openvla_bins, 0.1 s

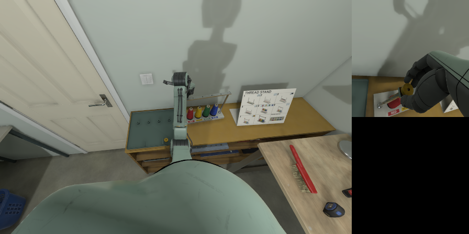R 63 -140 824, 0 60 80, 47 -71 53, 29, tips 19 30 149, 32 77 150, 9 78 150, -13 52 68. Base. Head 24 54. Camera 865, 0 -59 -81

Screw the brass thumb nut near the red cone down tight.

128 128 128 128 128 128 104 128 128 128 128 129 128 128 128 128 128 128 129 128 128 128 128 128
